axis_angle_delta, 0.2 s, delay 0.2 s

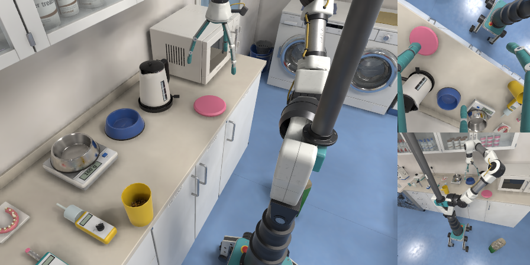R 378 -232 1310, 0 0 -100, 0 100 0, 175, tips 0 -96 200, 83 48 200, -83 48 200. Base. Camera 60 621 1798, 30 -67 -68, -91 -42 1

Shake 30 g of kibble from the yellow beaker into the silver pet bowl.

position: 0.0 0.1 0.0
base: -5.5 3.5 12.8
